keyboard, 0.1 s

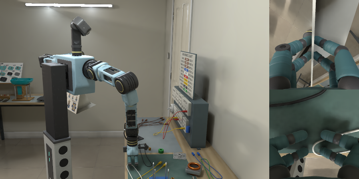R -3 719 1259, 3 100 0, 4 0 -100, 20, tips 19 -18 109, 19 18 109, -19 18 109, -19 -18 109. L -524 353 2077, -20 97 -15, 78 25 58, 0, tips 18 4 129, 19 -8 129, -19 -9 130, -19 3 129. Base. Camera 713, 0 21 98, 100 -1 0

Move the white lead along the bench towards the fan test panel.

R> x9 thumb 0 2 0 index 0 -2 0 middle 0 -2 0 ring 0 2 0
